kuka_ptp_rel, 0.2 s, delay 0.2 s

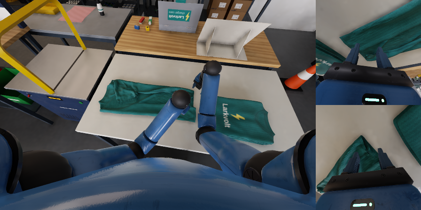R joints 5 23 105 -1 -115 -141, 575 -260 117, 22 -3 -98, -69 -71 -13, 55. L joints -48 18 111 -8 -111 -1, 430 -122 117, 30 -13 -94, 69 72 12, 50. Torso joints 627. Base. Head 0 60. Camera 97 1 736, 50 0 -87, 0 -100 0

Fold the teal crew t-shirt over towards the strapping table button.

R: PTP_REL {A1 -0.12, A2 0.03, A3 -0.02, A4 -0.09, A5 -0.02, A6 0.07}
L: PTP_REL {A1 0.11, A2 -0.07, A3 0.11, A4 0.08, A5 0.00, A6 -0.06}
SET_base({forward -13.1, left -44.5, turn_left 4.36})
